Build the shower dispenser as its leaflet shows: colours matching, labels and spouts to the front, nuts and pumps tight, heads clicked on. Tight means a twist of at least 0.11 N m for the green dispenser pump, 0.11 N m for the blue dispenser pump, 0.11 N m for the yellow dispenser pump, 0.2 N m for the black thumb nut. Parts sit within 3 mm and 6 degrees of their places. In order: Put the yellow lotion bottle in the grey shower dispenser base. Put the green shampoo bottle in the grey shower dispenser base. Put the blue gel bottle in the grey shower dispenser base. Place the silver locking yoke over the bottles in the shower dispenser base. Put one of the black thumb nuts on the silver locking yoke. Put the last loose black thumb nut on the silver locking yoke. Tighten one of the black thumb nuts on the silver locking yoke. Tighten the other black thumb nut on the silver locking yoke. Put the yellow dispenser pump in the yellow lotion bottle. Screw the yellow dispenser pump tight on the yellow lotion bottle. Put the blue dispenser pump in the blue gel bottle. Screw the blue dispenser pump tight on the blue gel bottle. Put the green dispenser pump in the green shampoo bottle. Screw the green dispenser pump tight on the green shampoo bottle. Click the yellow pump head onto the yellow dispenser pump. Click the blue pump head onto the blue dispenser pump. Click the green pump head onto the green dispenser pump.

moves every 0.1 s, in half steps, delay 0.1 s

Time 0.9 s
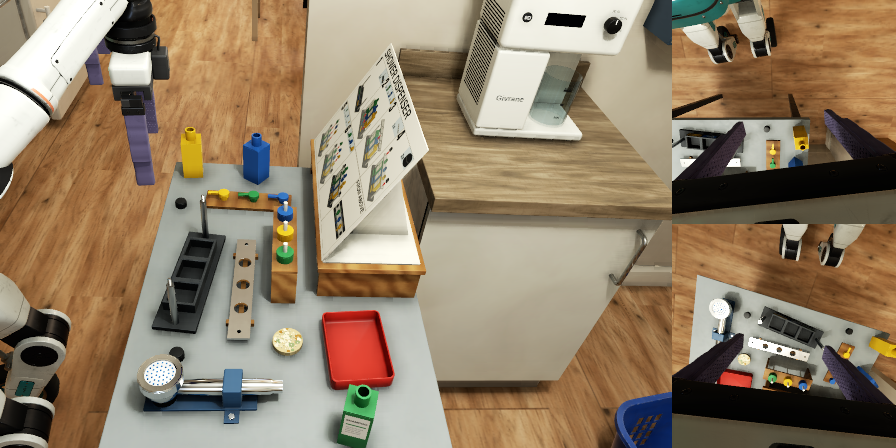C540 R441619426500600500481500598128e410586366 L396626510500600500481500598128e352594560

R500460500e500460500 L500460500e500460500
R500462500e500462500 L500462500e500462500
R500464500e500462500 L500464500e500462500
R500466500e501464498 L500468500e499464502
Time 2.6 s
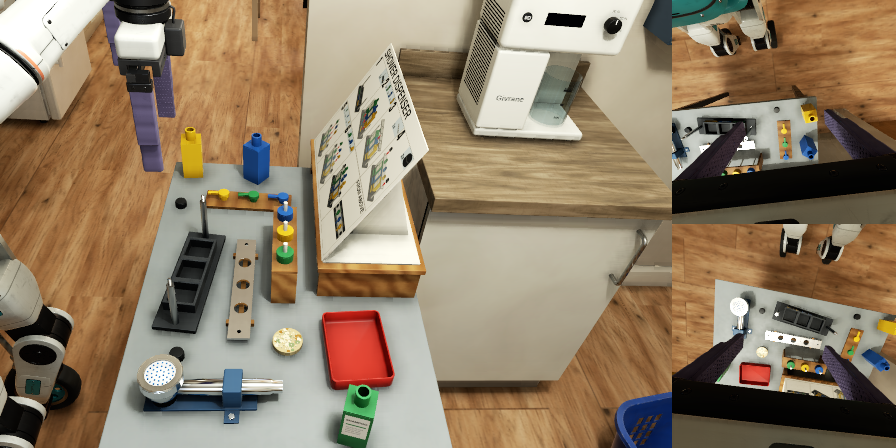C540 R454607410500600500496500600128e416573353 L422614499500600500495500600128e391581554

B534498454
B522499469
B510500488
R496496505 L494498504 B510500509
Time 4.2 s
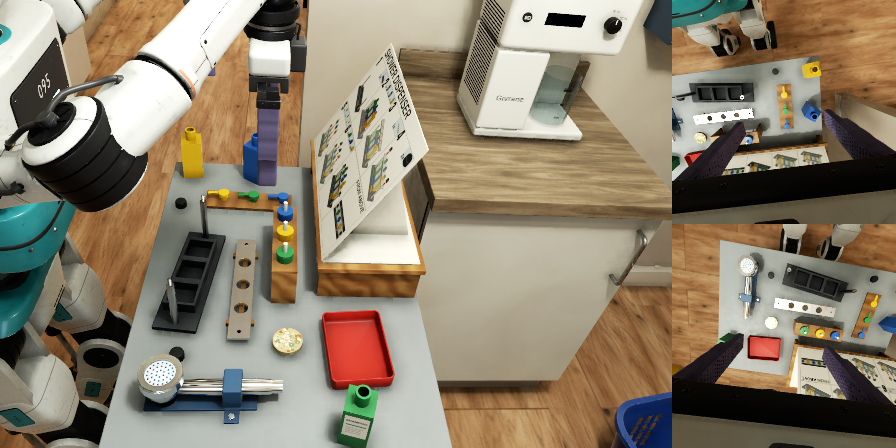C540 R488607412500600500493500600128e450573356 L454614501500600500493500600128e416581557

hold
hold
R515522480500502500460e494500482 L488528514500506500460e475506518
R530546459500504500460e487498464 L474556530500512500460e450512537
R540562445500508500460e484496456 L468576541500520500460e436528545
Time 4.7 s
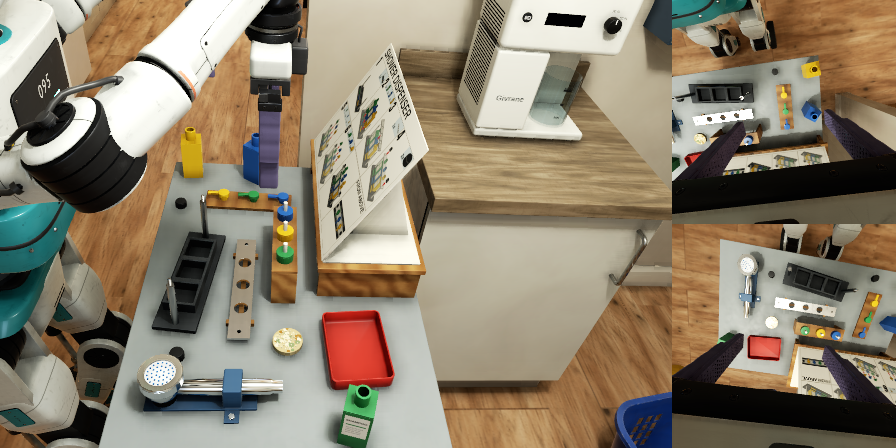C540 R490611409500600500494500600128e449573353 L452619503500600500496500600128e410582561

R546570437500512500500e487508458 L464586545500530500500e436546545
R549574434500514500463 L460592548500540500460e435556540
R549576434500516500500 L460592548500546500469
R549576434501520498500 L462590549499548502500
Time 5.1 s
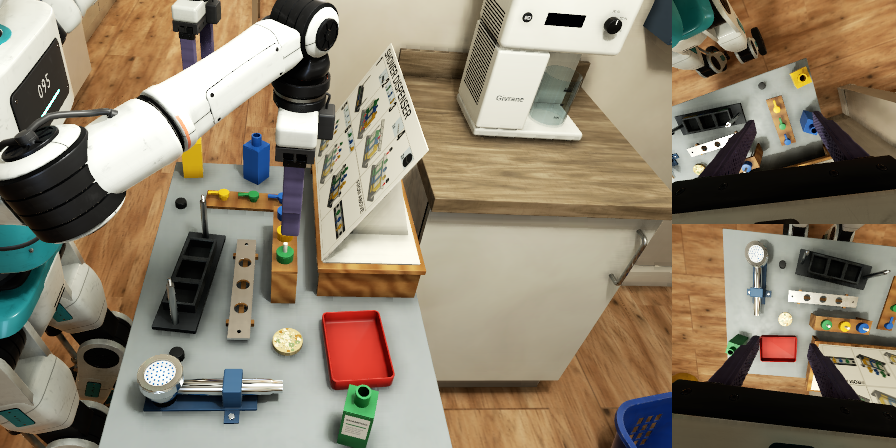C540 R500626396499600500504500600072e448578345 L444638514501600500522500598074e395594570

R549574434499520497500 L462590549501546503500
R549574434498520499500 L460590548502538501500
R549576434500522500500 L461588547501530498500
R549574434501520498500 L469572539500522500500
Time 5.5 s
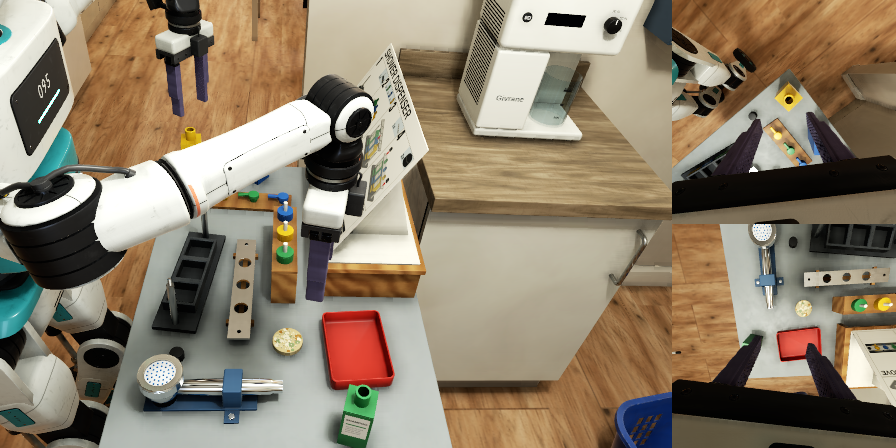C540 R511643381499600500519500598072e449587341 L435659524500600500552500586072e377604574

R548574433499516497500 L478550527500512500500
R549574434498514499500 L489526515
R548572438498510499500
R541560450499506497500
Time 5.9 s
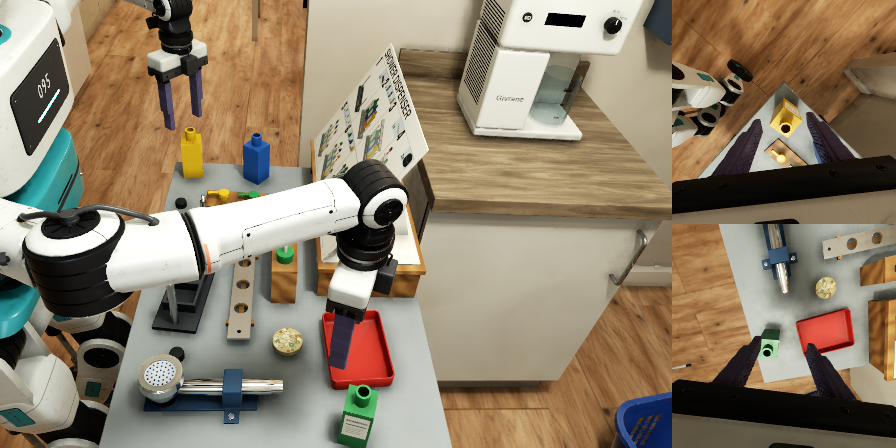C540 R524662364499600500532500595072e452596343 L431668529500600500558500581072e370605574

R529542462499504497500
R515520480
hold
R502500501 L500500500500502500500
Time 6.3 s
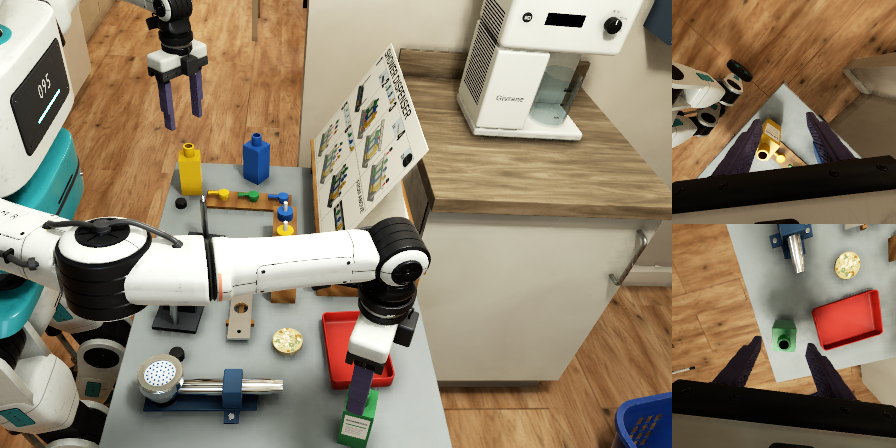C540 R527668359500600500534500594072e454599346 L431668529500600500558500581072e370605574

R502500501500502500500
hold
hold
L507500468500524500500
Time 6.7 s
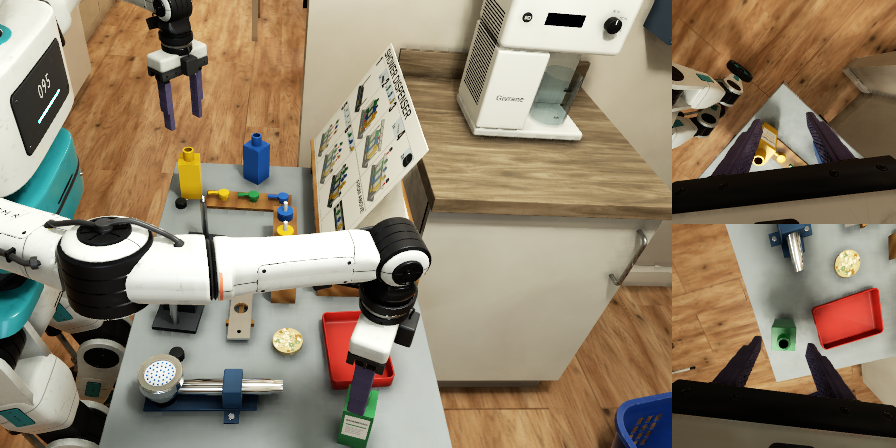C540 R528668359500600500534500594072e454599346 L431668529500600500559500581072e370605574

L516500435500552500500
L519500423500578500500
L518500425500590500500
L515500433500574500500
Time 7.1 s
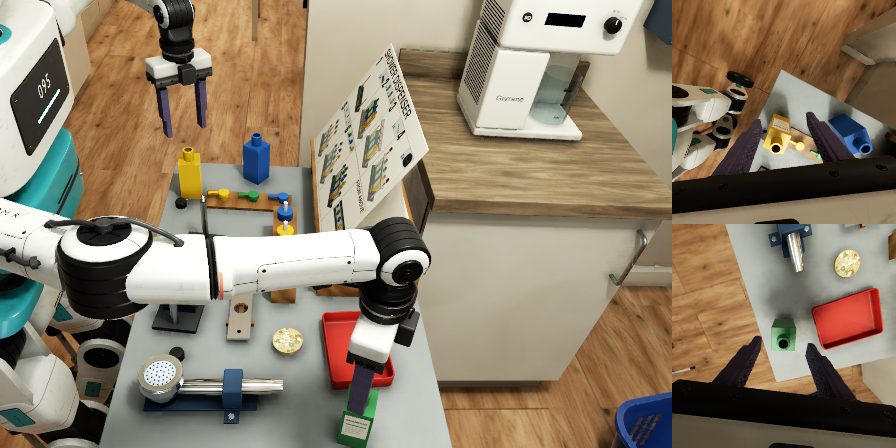C540 R528668359500600500534500594072e454599346 L434668516500600500589500546072e388603572

L513500443500550500500e568484483
L508500466498524499500
hold
L500500500
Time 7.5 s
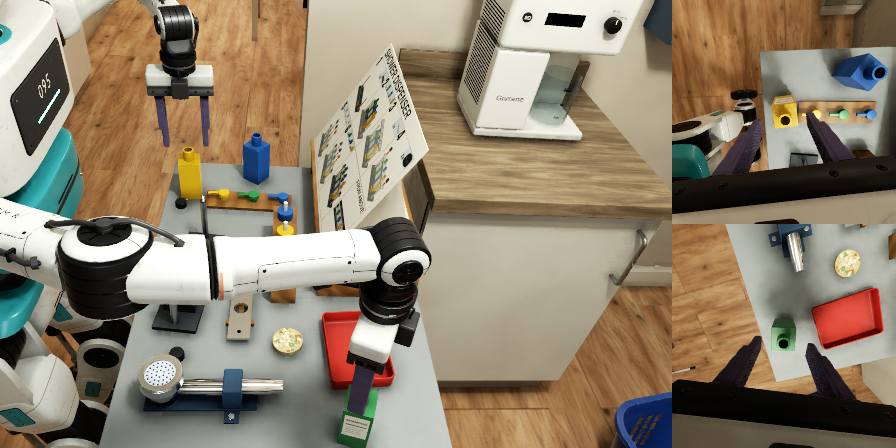C540 R528668359500600500534500594072e454599346 L437668506500600500599500516072e397601570

L500500500
L501504498499500502500
L503524499499504502500
L503548499500504500500
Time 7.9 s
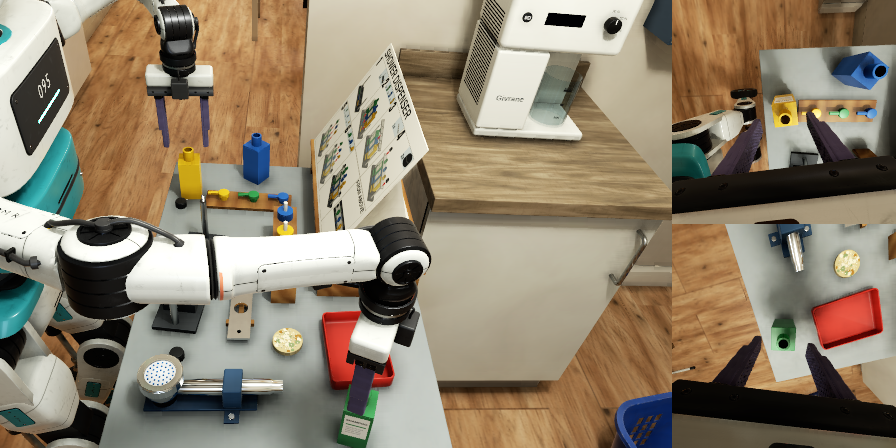C540 R528668359500600500534500594072e454599346 L437669506500600500599500516072e398602570

L502558501
L502556501
L500552500
L498546499500502500464
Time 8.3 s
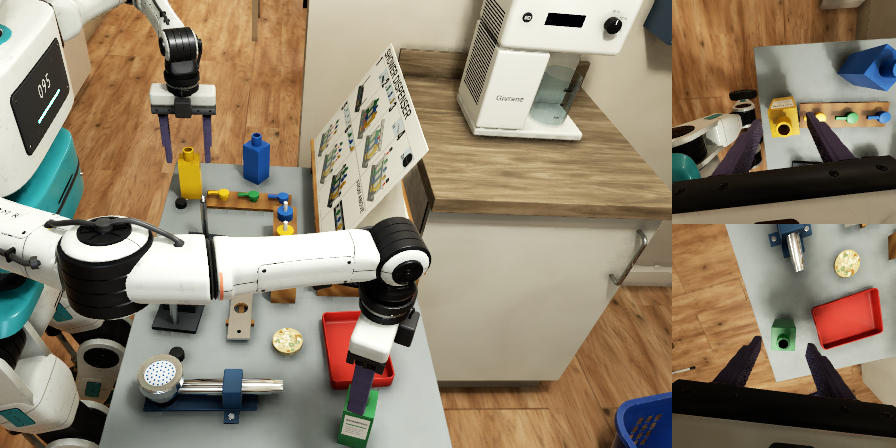C540 R528668359500600500534500594072e454599346 L437681506499600500599501514072e399606570

L500528500
hold
hold
hold
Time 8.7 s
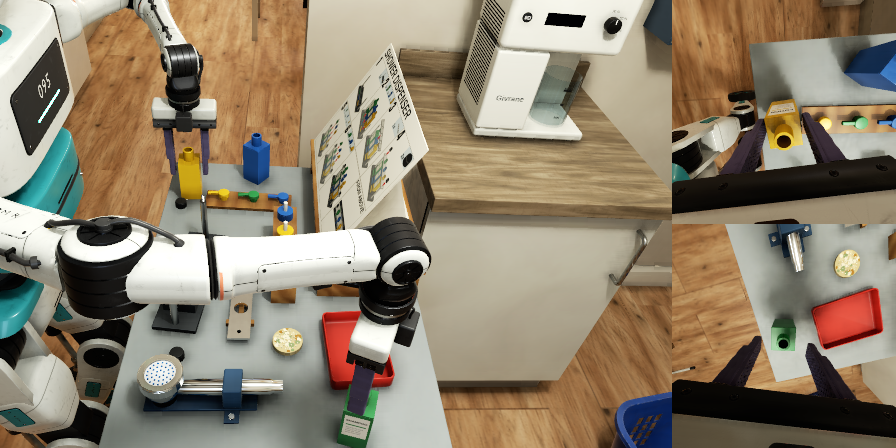C540 R528668359500600500534500594072e454599346 L437686506499600500599501513046e399607569

hold
L500494500
L501464498500494500500
L500432494500490500500
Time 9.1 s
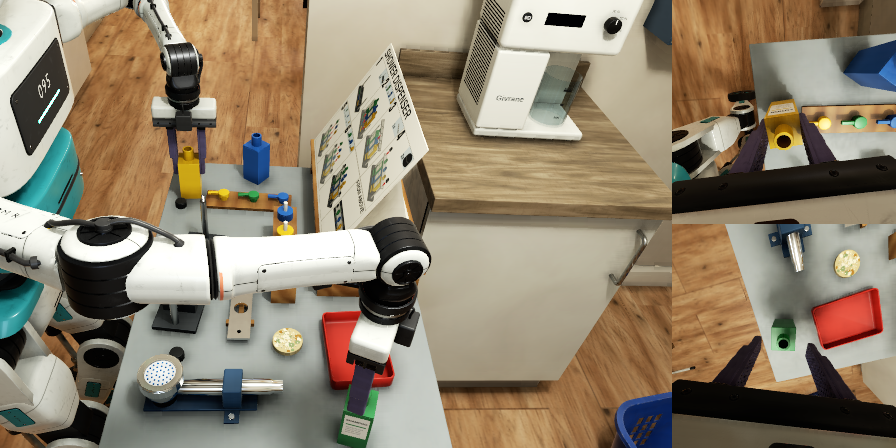C540 R528668359500600500534500594072e454599346 L437683506500600500599501515045e399606570

L502414486500486500500
L505410474500482500500e526466489
L506418459500478500500e547458476
L508426445502474501500
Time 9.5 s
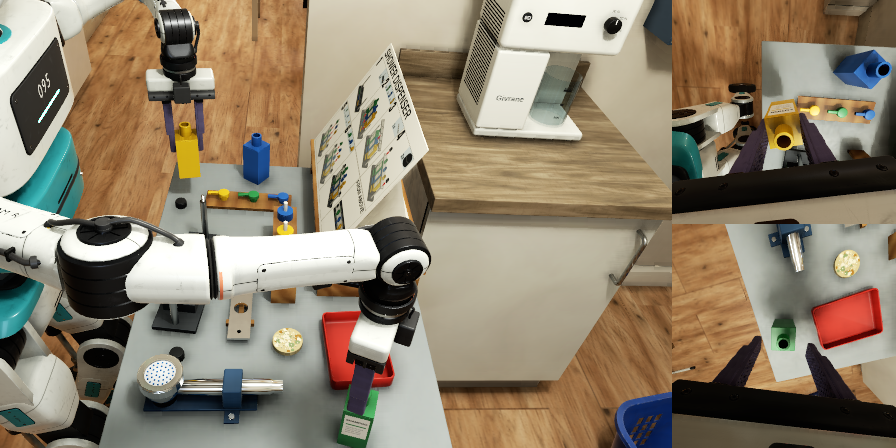C540 R528668359500600500534500594072e454599346 L438662499500600500595500531045e404599567

L510438430501470503500
L511450416499464502500
L513462401498456499500
L513472391498448499500e584454414
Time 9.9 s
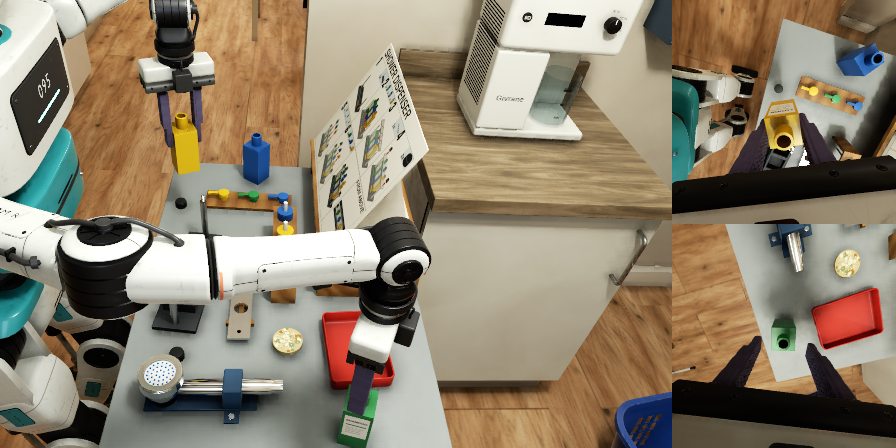C540 R528668359500600500534500594072e454599346 L441652482500600501584500554045e423590554

L513482386498444499500e576454402
L515492382498442499500e567462396
L516498383498442499500e558472392
L516502383498444499500e546476389
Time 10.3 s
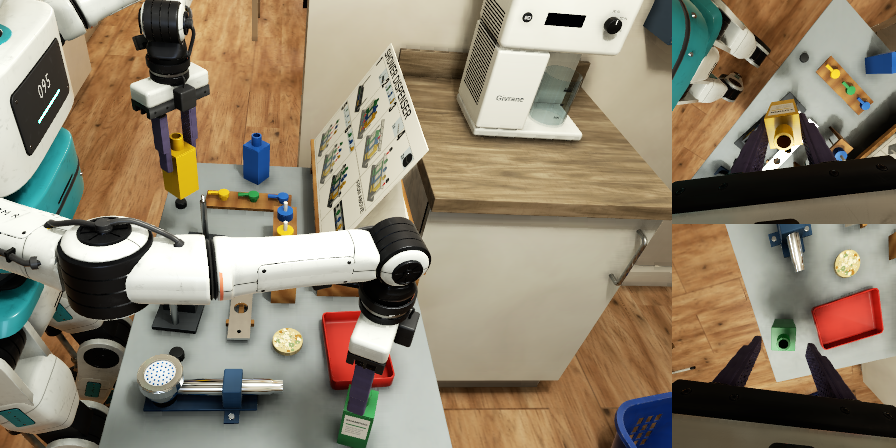C540 R528668359500600500534500594072e454599346 L444650456500600501553499585045e439581530

L516512385498450499500e537486390
L516524390498458499500e531498394
L514538404496466498500e523510408
L512550420496472498500e516520424
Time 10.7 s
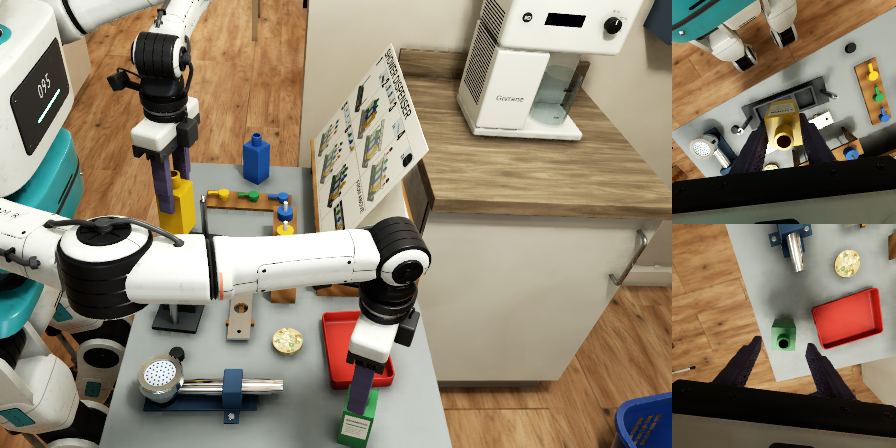C540 R528668359500600500534500594072e454599346 L447656430499600501520499598045e446579506

L510562441498480499500e513528443
R500498500 L508572460498484499500
L507570479498488499500
L503560493498492499500
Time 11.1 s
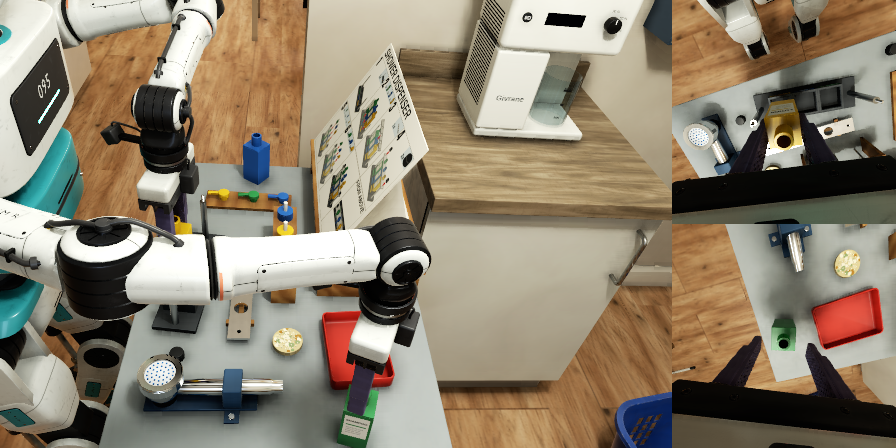C540 R528668359500600500534500594072e454599346 L448669422499600501510499600045e449586495

L501536498498494499500
hold
L502500501
hold
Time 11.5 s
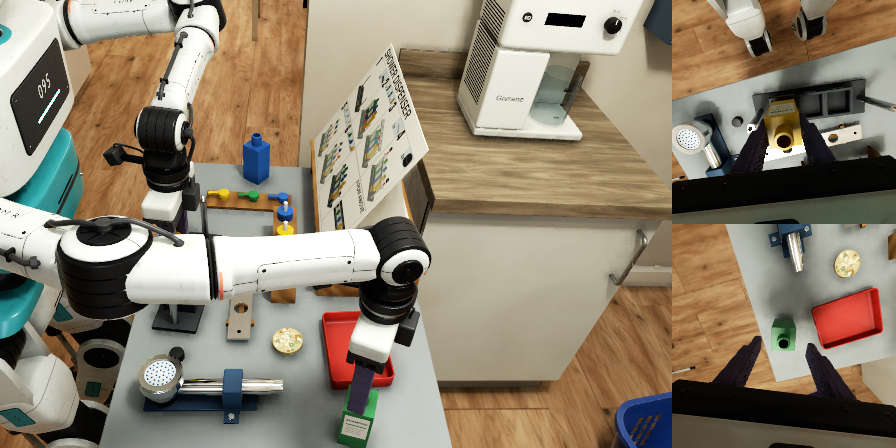C540 R528668359500600500534500594072e454599346 L449674422499600500507500600045e450589495

hold
L503508499499500497500
R500504500500498500500 L504518500
R501522498500486500500 L502526501
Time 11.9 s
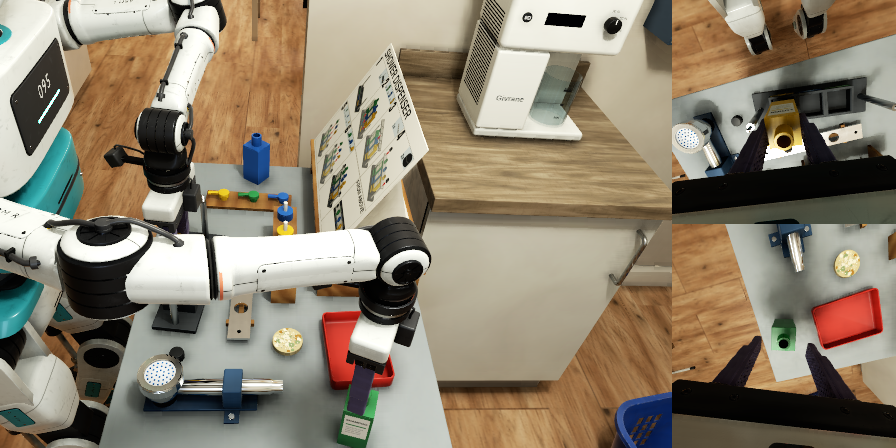C540 R528668359500600500534500594072e454599346 L449676422500600499507501600045e450590495

R502542496500476500500 L502530501
R501556498500484500500 L501528498
R502558501 L500524500
R500556500 L500518500
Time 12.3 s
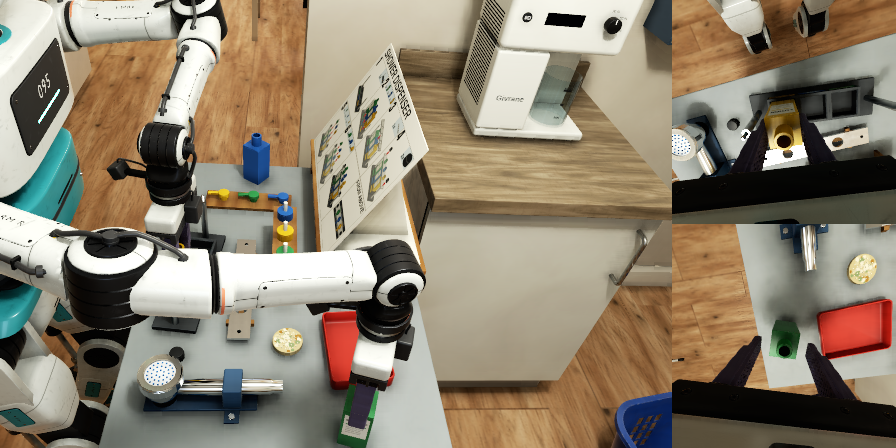C540 R528679359500600500523500597072e454605347 L449682422500600499507500600045e451593494

R500548500500500500464 L500512500501500498514
R500528500 L500506500501500498511
R500508500 L502502501500500500500
L502500501
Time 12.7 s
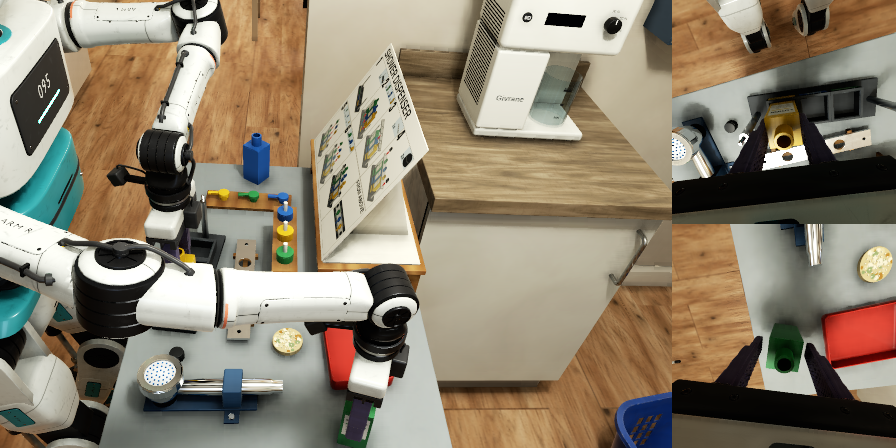C540 R528686359500600500523500597047e454608348 L449683422501600500507500600051e451594494

hold
hold
R500496500 L500494500
R498468504501504498500 L500464500e496474505
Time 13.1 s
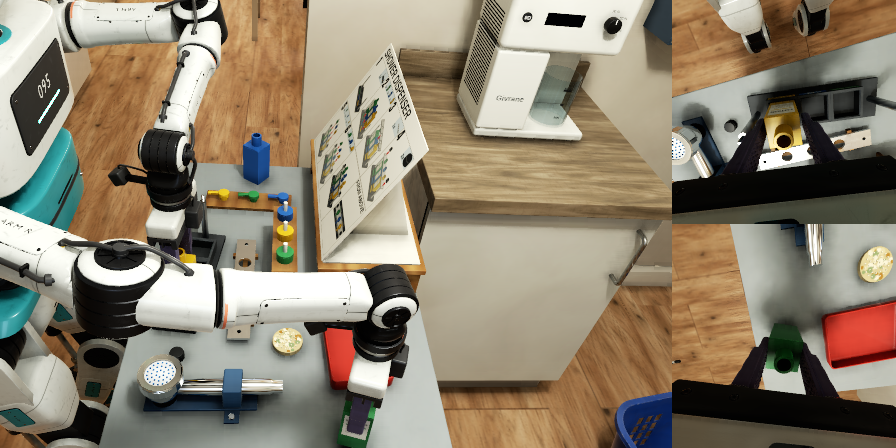C540 R528686359500600500523500597046e454608347 L449683422501600500507500600056e451594494

R494436508501508498500 L500430500e492456508
R481424520500510500500 L500412504500508500500e490454518
R469432537499512502500 L502414516500518500500e489458526
R459442552501516503500 L511436546500530500500
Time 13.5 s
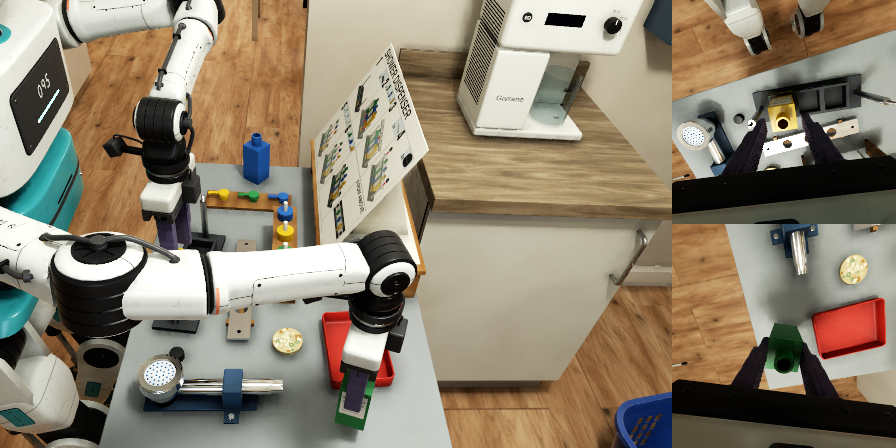C540 R524671364501600500530500595046e452600342 L450666424501600499514500599056e449584498

R446450566502522501500 L518462575502544501516
R435460583502528501500 L524488599502564501500
R425472592501534503500 L526504609502582501500
R423482596501540503500 L526508609502596501500e475522600
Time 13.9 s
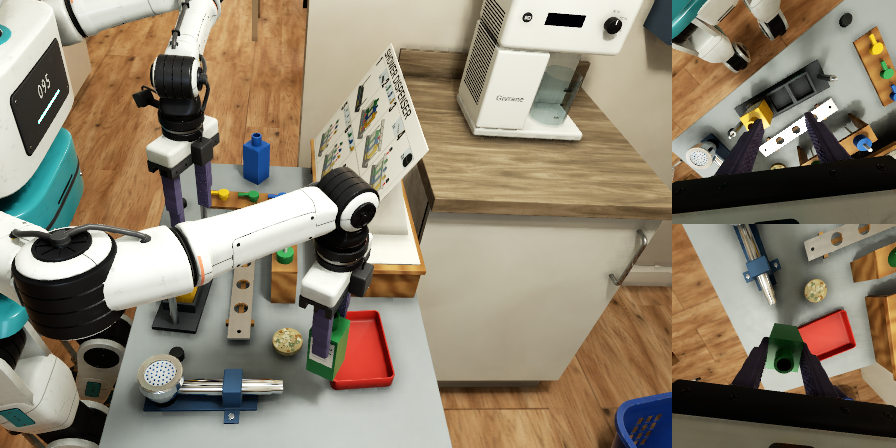C540 R508662383501600500553500585046e448594337 L455661447501600499565500576072e446586519

R422488598501546503500 L525508601502604501500e469522593
R420490597501550503500 L520508591502608501500e468524582
R421492599502552501500 L519508584503610499500e467520569
R421494599502554501500e513478536 L519506579503610499500e466518561
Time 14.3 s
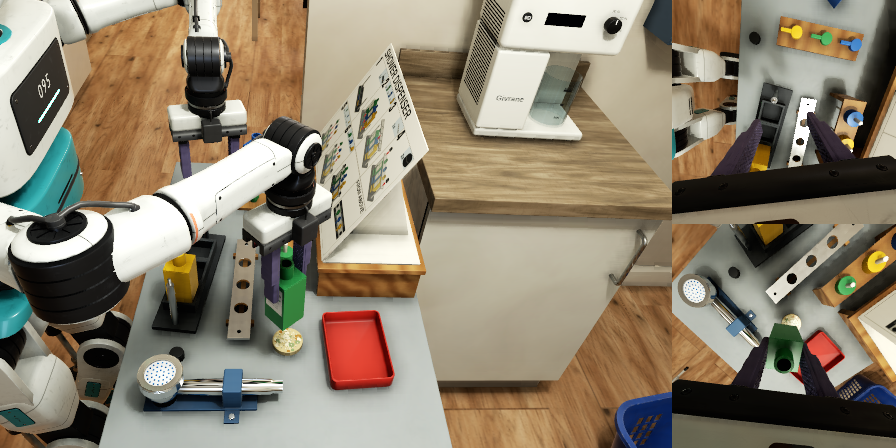C540 R492660402501600499578500563046e450590340 L459663465500600499599500514072e438591537

R422492598501554503500e516476544 L520506578503608499500e463518556
R422492598502552501500e518478551 L520506578500608500500e460518555
R422492598502548501500e516478559 L519508579500608500500e459516552
R423496596502542501500 L519508584501608498500e457516547
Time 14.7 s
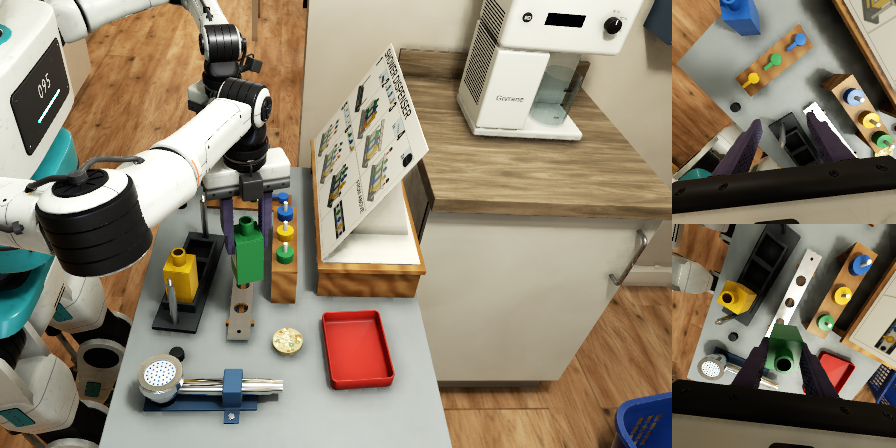C540 R473658426501600499597499524046e453585352 L463665485500600499570499428072e429595550

R426500593502536501500 L522506587501604498500e456514542
R429508587502530501500 L522506592501600498500e452514543
R433518582502526501500 L524508599501596498500e451514538
R442532571502520501500 L525508606502586501500e453512535
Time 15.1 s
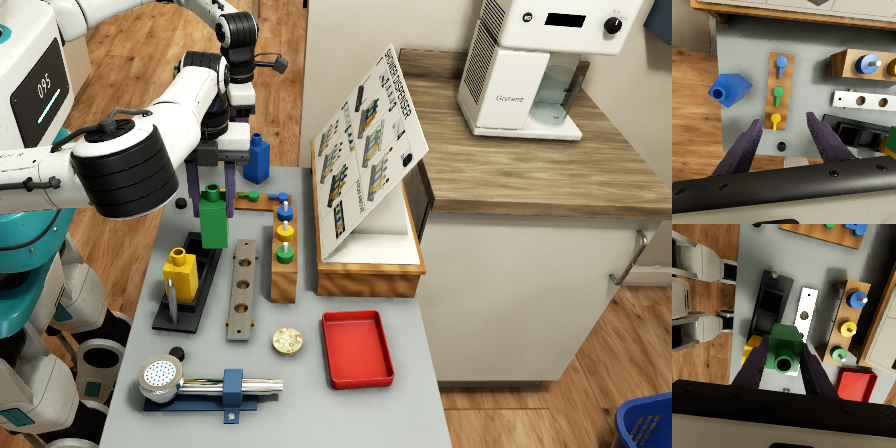C540 R459660443501600500600499504046e456582369 L468666503500600499510499401072e418598560

R454544557502516501500 L525510610502574501500e452512532
R471554538502512501500 L524508597501556498500e462508523
R485558520502508501500 L518506575501540498500
R495540507 L512502544501522498500
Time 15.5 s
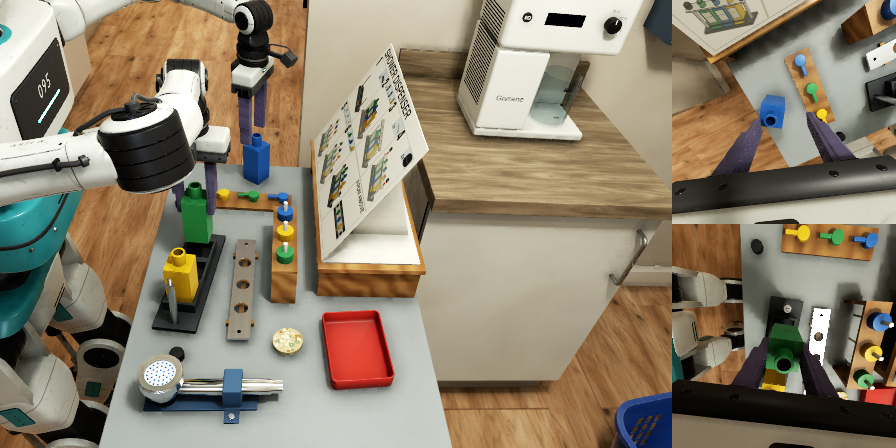C540 R451671452500600500600500494046e457586379 L472668525500600499466499406072e409600565

R497516501500502500500 L505502515502508501500
hold
hold
R501506498
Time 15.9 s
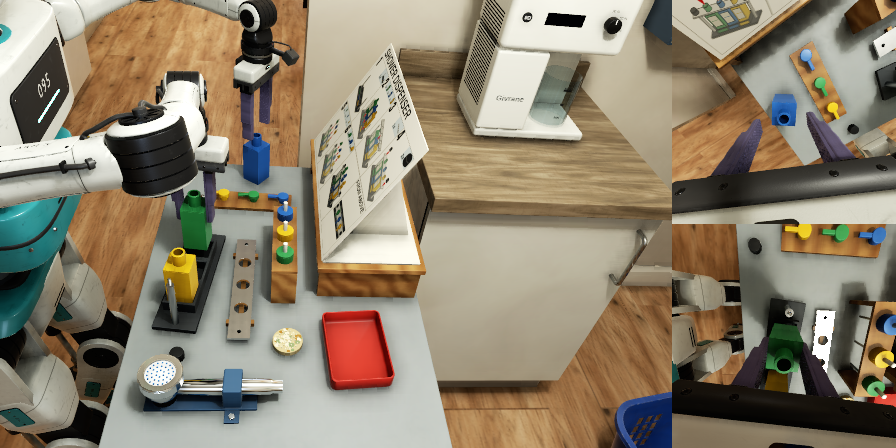C540 R451674452500600500600500493046e458587380 L473668527499600500463500407072e409600565

R501516498500502500500 L500502500
R501524498 L501524498
R500528500 L501548498501502498500
R500528500 L500558500
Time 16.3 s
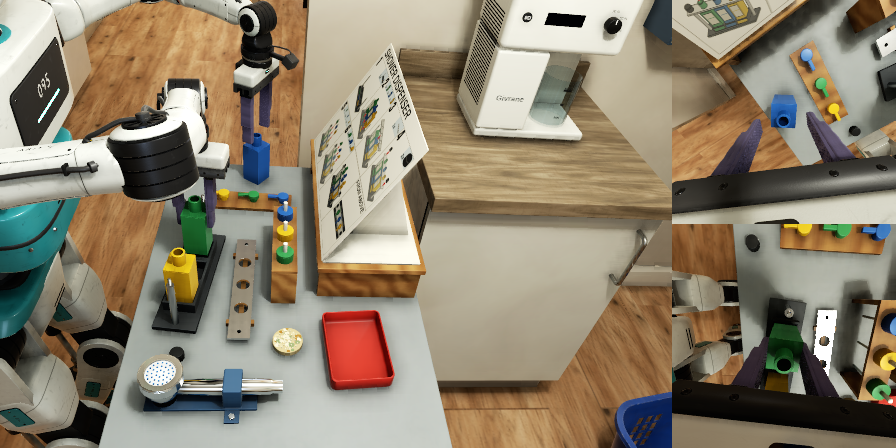C540 R451678452500600500600500492046e458590380 L473673526500600501462501407072e409602565

R500524500 L500556500
R500518500 L500552500
R500512500500500500514 L500546500498500499464
R500506500500500500510 L500528500
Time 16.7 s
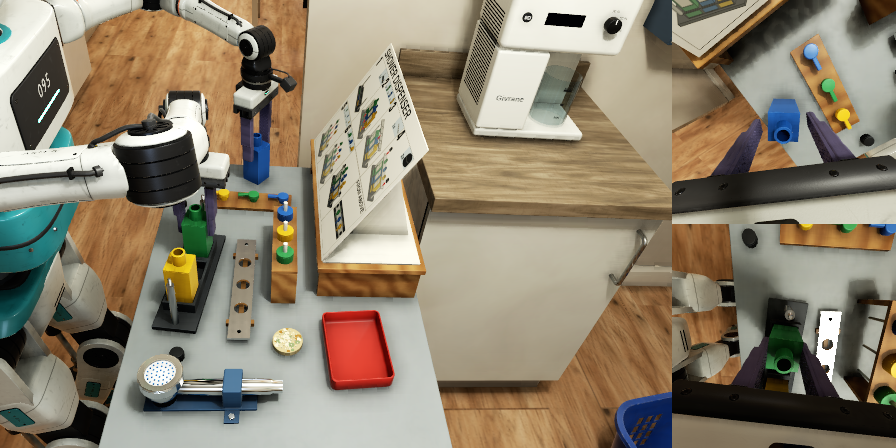C540 R451683452500600500600500492046e459592381 L473685526500600500462500407072e410606565

hold
hold
hold
hold
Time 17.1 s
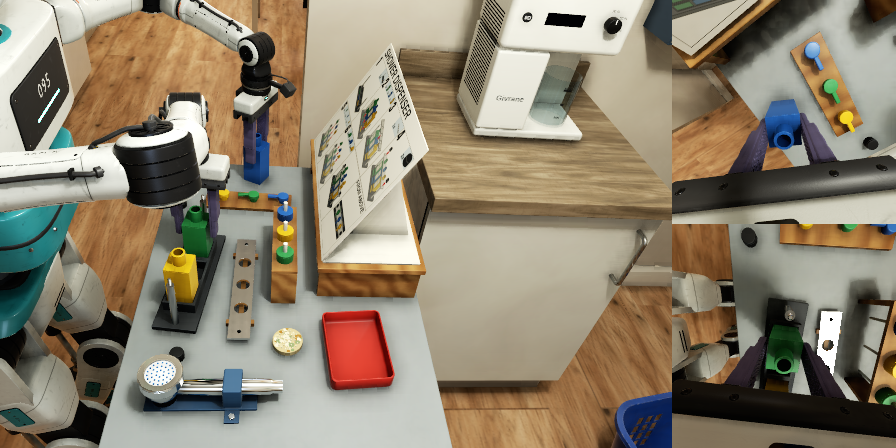C540 R451683452500600500600500492056e459592381 L473686526500600500462500407046e410607565

R500494500 L500494500500498500500
R500466500 L501466498500494500500
R500436500e496484494 L499434493500490500500e500474500
R500422496500498500500e491460485 L492416477500484500500
R501422487499496502500e489450480 L487416458502478501500
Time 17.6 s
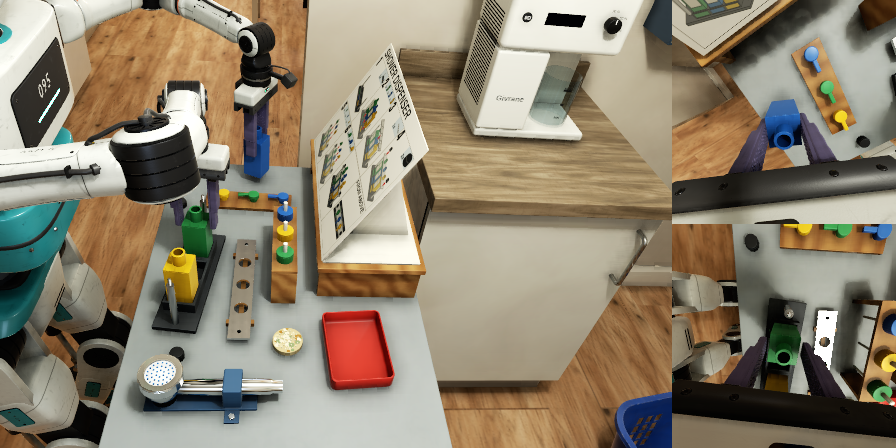C540 R451673452500600500600500493056e457587378 L473676525501600500468500405046e409602565

R503436462499490502500 L483432432501472503500
R504456428500482500504 L478450413499466502500
R505472405500474500500 L473460398500458500500
R506482392500466500500 L469464394500450500500
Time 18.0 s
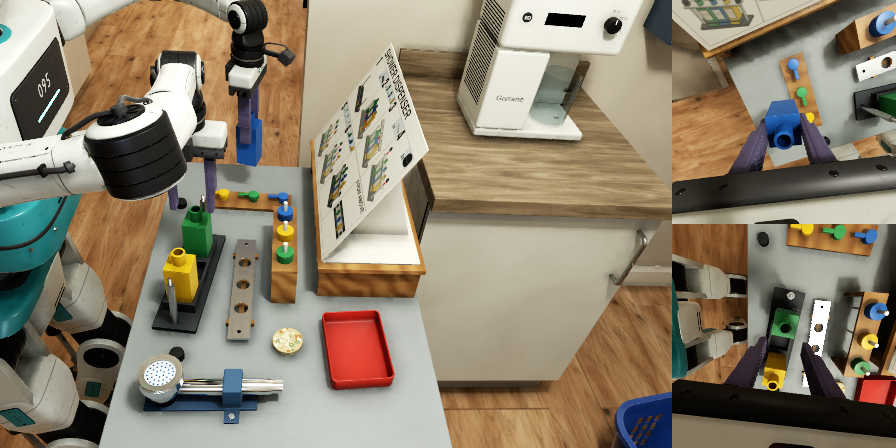C540 R452661440500600500600500504056e455582363 L469662509501600500491500400046e417597560

R508488388499458502500 L471466393499442502500e553470455
R508492388497450501500 L472466391497436501500e556464445
R506498388497442501500 L470466390498432499500e554464438
R507498386498440499500 L469466392500428500500e552462433
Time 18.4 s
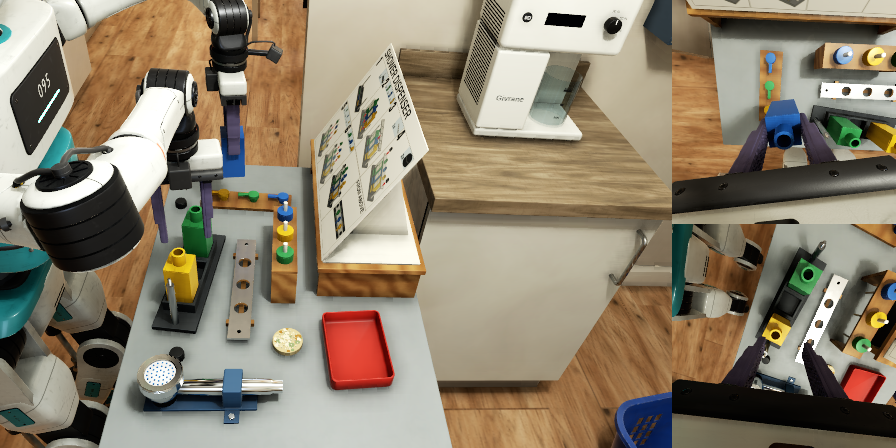C540 R454658416500600501593500537060e447585338 L462655484501600501536500407046e429590549

R505498385498440499500 L469466392499428502500e550460423
R507500386497440501500 L472466391497428501500e543458418
R507500386497446501500 L472466391498432499500e537456411
R507498386497454501500 L471470394498438499500e530458408
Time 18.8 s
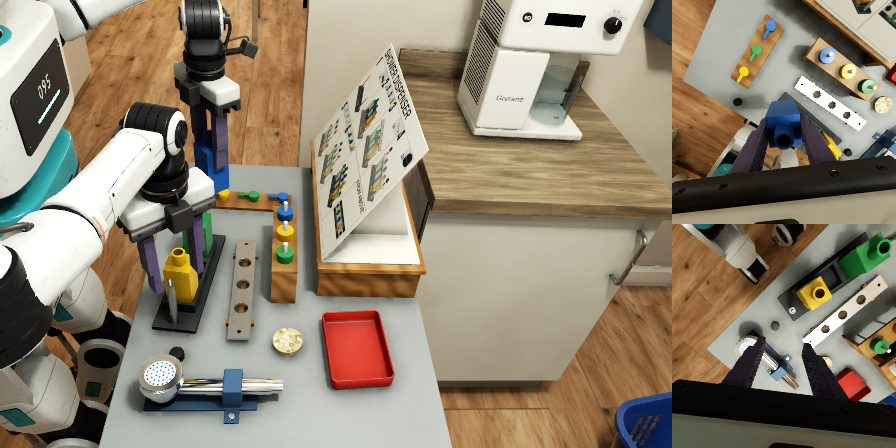C540 R455658391500600501567499575060e430591316 L456647460500600501579500439046e439580530

R506498388497462501500 L473486404498450499500e523472419
R506500392497470501500 L479508420499462502500e519486428
R507500410497480501500 L486540444499468502500
R506500433498488499500 L491568466498470499500
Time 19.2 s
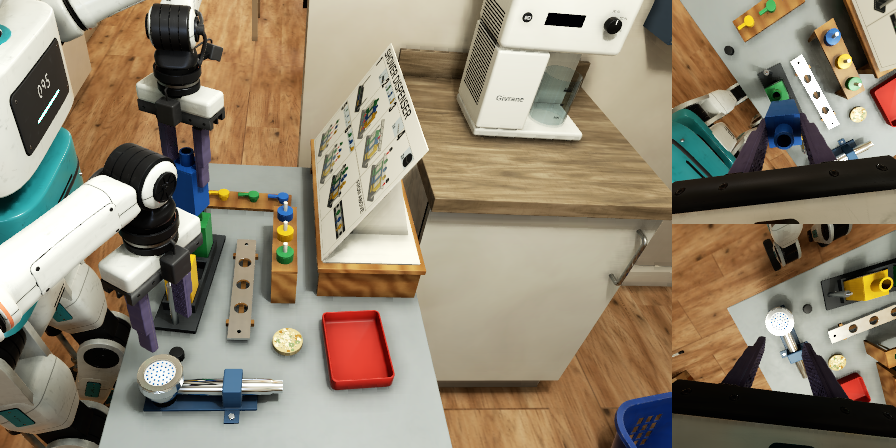C540 R457657365500600501543499590060e412597304 L451648439500600501596500474046e444576513

R504500465498494499500 L495594485498472499500
R500500489 L500606496498474499500e516542487
L500592500498482499500
L500566500498488499500
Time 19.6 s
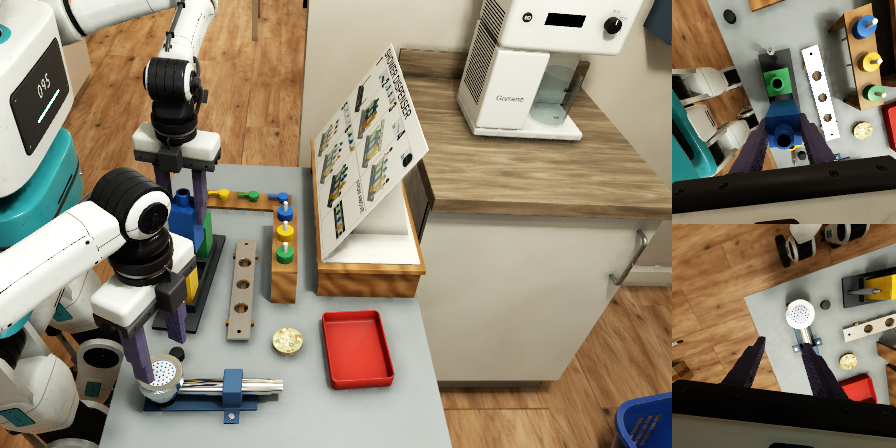C540 R457657360500600500541500591060e408599303 L450667437500600501600500491046e448585510

L500534500
hold
hold
hold
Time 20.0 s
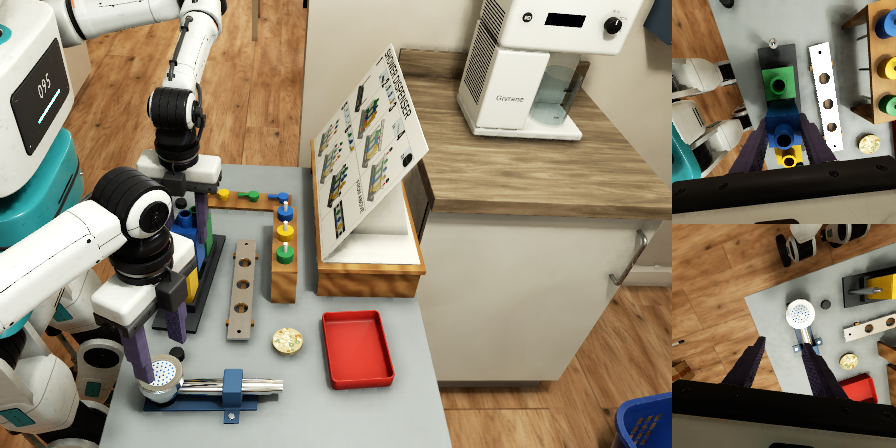C540 R457657360500600500541500591060e409599303 L450673437500600500600500495046e448587510

hold
L502508501500498500500
L502518501
L500526500
L500528500
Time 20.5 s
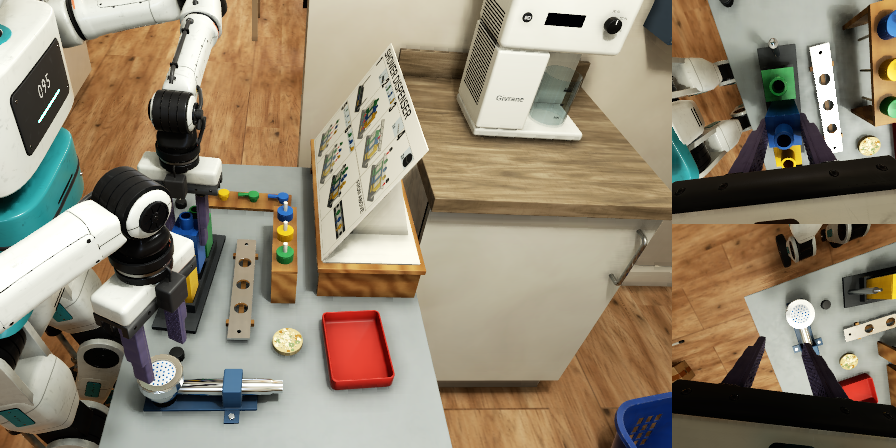C540 R457657360500600500541500591060e409599303 L450676437500600500600500496046e449589509

L500528500
L500524500
L500518500
L500512500500498500514
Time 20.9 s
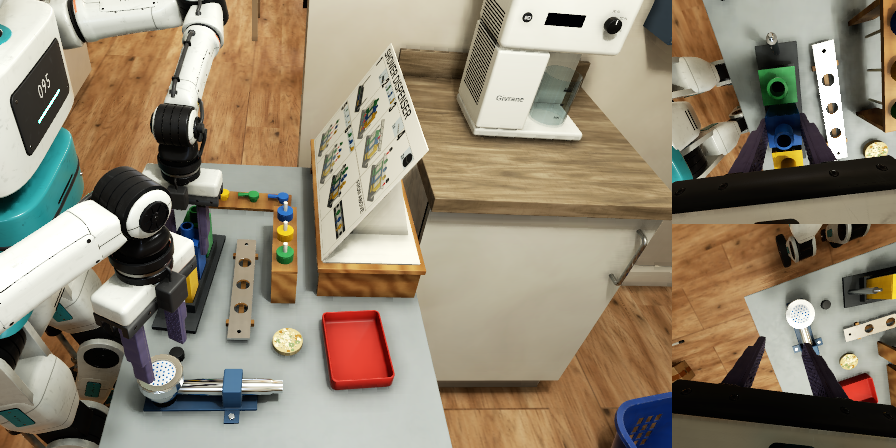C540 R457657360500600500541500591060e409599303 L450682437500600500600500496046e449592509

L500506500500498500510
hold
hold
hold
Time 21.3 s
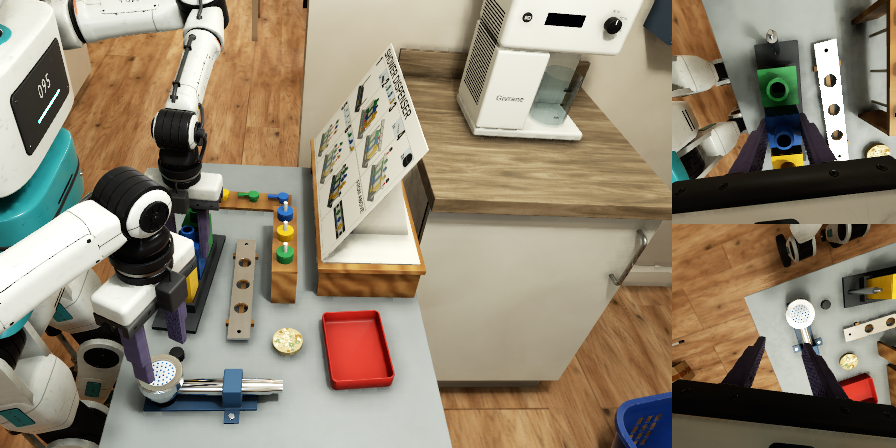C540 R457657360500600500541500591060e409599303 L450683437500600500600500497050e450593509

hold
R502502505 L500494500
R509512534500508500500 L500462500e494472498
R518524566500516500500 L499428502
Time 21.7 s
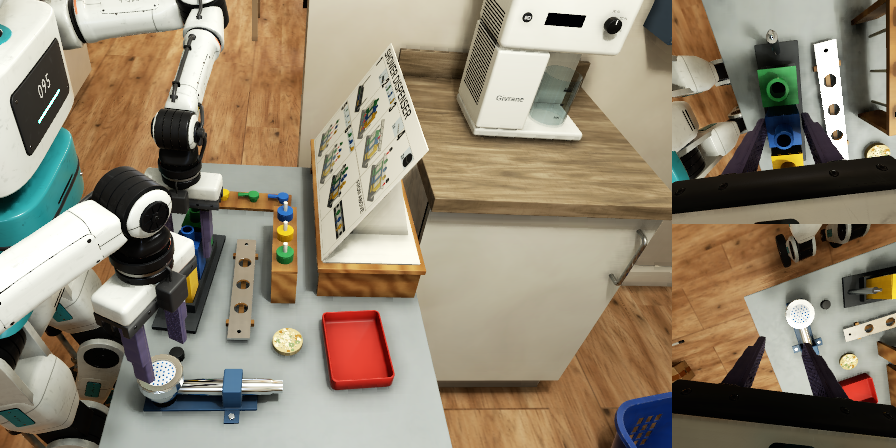C540 R458658363500600500543500590060e412598304 L450679437501600500600499497056e449590509

R524532593500526500500 L499418508500498500500
R527536607500536500500e599482563 L495426517502492501500
R530538610500546500500e599486574 L486452548502482501500
R530538610501556498500e590492579 L478482579499470502489
